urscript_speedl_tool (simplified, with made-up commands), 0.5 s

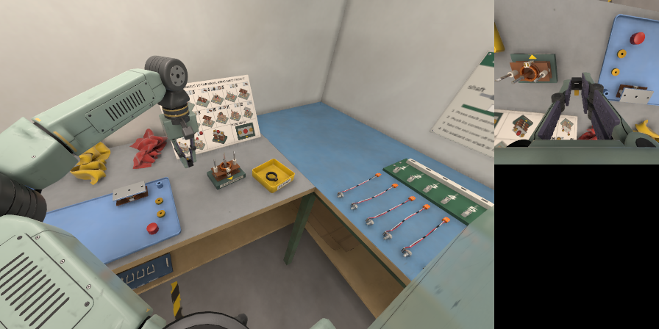R -184 365 454, -1 100 -1, -84 -1 -55, 17. Base. Camera 1319, 0 65 76, 100 0 0

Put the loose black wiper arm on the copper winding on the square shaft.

speedl(in_tool([-0.009, -0.207, -0.034, 0.00, 0.00, 0.02]), a=5)
rq_move(254)
set_base([0.000, 0.000, 0.000])
